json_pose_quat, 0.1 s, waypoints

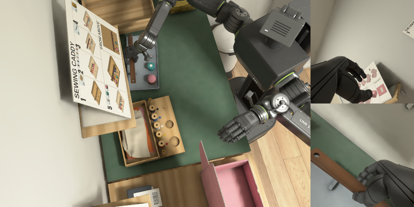R 558 -384 60, 0 0 -100, 89 -45 0, 20, tips 13 22 104, 21 53 106, 6 54 105, -8 35 47, -18 35 43. L 492 240 491, 84 4 -54, -54 -3 -84, 26, tips 13 -20 104, 18 -59 105, 4 -59 105, -11 -60 102, -23 -61 92. Base. Camera 776 379 1458, -14 -33 -93, -87 49 -4
{"right": {"position": [0.558, -0.384, 0.060], "rotation": [0.001, -0.853, -0.522, 0.001], "gripper": 0.020, "thumb": [0.013, 0.022, 0.104], "index": [0.021, 0.053, 0.106], "middle": [0.006, 0.054, 0.105], "ring": [-0.008, 0.035, 0.047], "little": [-0.018, 0.035, 0.043]}, "left": {"position": [0.492, 0.240, 0.491], "rotation": [0.345, -0.637, 0.605, -0.330], "gripper": 0.026, "thumb": [0.013, -0.020, 0.104], "index": [0.018, -0.059, 0.105], "middle": [0.004, -0.059, 0.105], "ring": [-0.011, -0.060, 0.102], "little": [-0.023, -0.061, 0.092]}, "base": [0.000, 0.000, 0.000]}

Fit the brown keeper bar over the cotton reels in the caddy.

{"right": {"rotation": [0.002, -0.850, -0.527, 0.000], "gripper": 0.006, "thumb": [0.018, 0.057, 0.088], "index": [0.017, 0.034, 0.098], "middle": [0.005, 0.039, 0.097], "ring": [-0.009, 0.035, 0.047]}, "left": {"rotation": [0.344, -0.638, 0.608, -0.325], "index": [0.018, -0.058, 0.105], "middle": [0.004, -0.060, 0.105], "ring": [-0.011, -0.059, 0.102]}, "base": [0.000, 0.001, 0.001]}
